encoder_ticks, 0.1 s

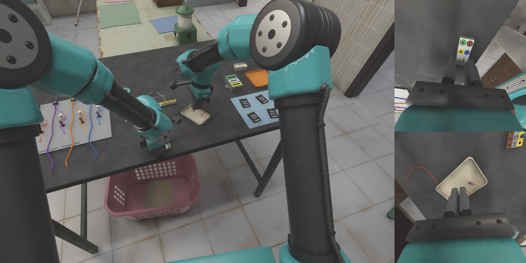R joints -16 45 93 -14 47 106, 659 -97 57, -3 15 -99, 98 18 0, 4. L joints -23 38 128 -42 28 -9, 497 72 12, 0 0 -100, -95 -32 0, 19. Camera 46 -11 637, 63 -9 -77, -14 -99 0
1869,2564,3111,1885,2581,3255,4,1786,2486,3504,1570,2366,1950,19

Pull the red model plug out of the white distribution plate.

1869,2564,3111,1886,2581,3255,0,1786,2487,3504,1568,2365,1951,36
